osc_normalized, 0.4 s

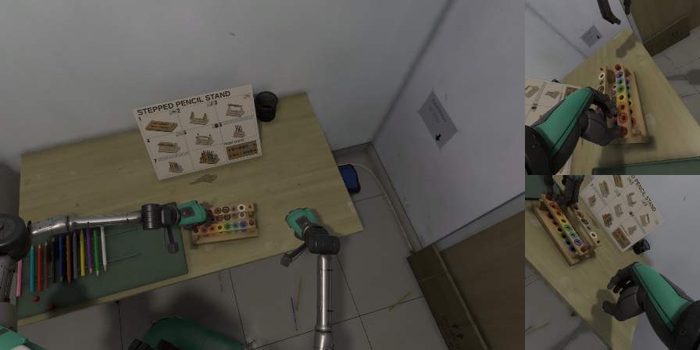R 605 -219 901, 10 -7 -99, 62 78 1, 24, tips 15 27 124, 21 66 125, 4 66 126, -13 67 122, -28 69 110. L 517 85 849, 1 0 -100, -76 65 -1, 21, tips 15 -29 124, 24 -65 125, 6 -65 125, -10 -40 66, -22 -40 59. Base. Camera 271 -229 1937, 41 16 -90, 37 -93 1

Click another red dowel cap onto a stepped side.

[0.000, 0.000, 0.000, 0.000, 0.000, 0.000, 0.50, 0.000, 0.000, 0.000, 0.000, 0.000, 0.000, 0.000, 0.000, 0.000, 0.000, 0.000, 0.000, 0.000, 0.000, 0.000, 0.001, 0.002, -0.039, 0.000, 0.000, 0.000, 0.57, 0.000, 0.000, 0.000, 0.000, 0.000, 0.000, 0.000, 0.000, 0.000, 0.000, 0.000, 0.000, 0.006, 0.001, 0.007, 0.000, 0.000, 0.000]
